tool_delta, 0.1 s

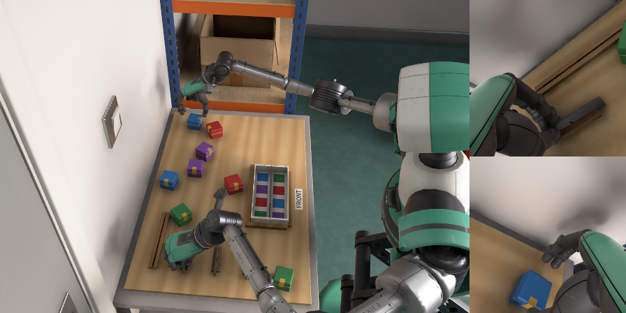R -129 942 1185, 1 100 0, -97 1 26, 60, tips 15 10 124, 24 84 125, 6 84 125, -10 40 66, -22 39 59. L -121 982 633, -1 100 0, 100 1 -9, 0, tips 15 -38 124, 23 -52 126, 6 -52 125, -10 -40 62, -21 -39 56. Base. Camera 1016, 1 70 72, 100 -1 0

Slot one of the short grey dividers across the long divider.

R500500500500500500499t500500500i500500500m500500500r500500500l500500500 L501499476t501491497i499506498m500504499r500500497l501500498 B500500500
